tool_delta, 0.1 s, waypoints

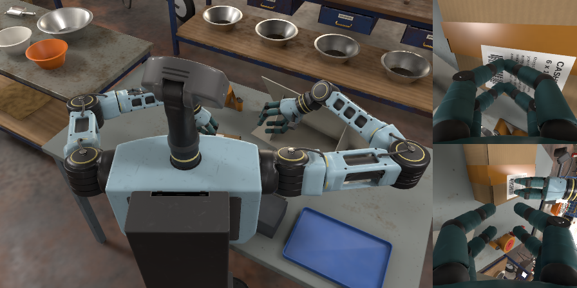R 153 828 867, -72 67 16, -66 -74 15, 22, tips 18 -19 131, 19 19 131, -19 19 131, -19 -20 131. L -34 939 907, 38 92 -8, -90 39 20, 0, tips 18 4 130, 19 -5 131, -19 -6 131, -19 4 130. Base. Camera 1839, -1 73 68, 100 1 0

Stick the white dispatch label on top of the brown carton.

R500500500500500500501t500499500i500500499m500500500r500500501 L500465516494500500501t500478486i500533476m500533476r500468476 B500499500
